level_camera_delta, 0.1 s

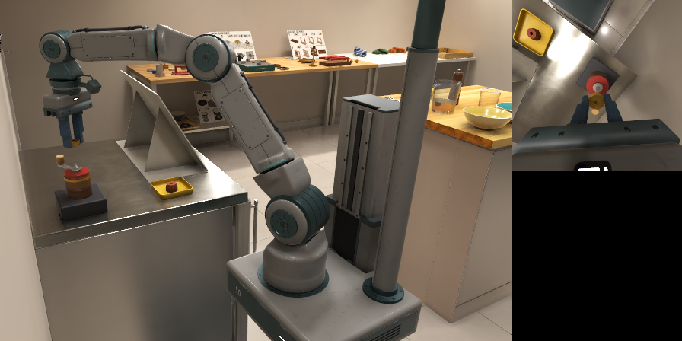R -439 362 1036, -1 100 1, -35 1 -94, 28. Base. Camera 552, 1 38 92, 100 -3 0

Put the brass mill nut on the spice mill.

R498502500500496500472 B500500500
